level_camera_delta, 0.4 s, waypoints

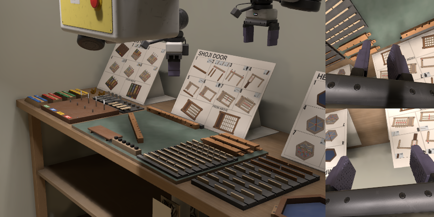R 321 222 1623, 0 100 0, -59 0 80, 94. L 37 328 1636, -1 100 0, 5 0 100, 31. Base. Camera 581, 0 27 96, 100 1 0

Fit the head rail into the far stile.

R500500500 L582540426500553500500
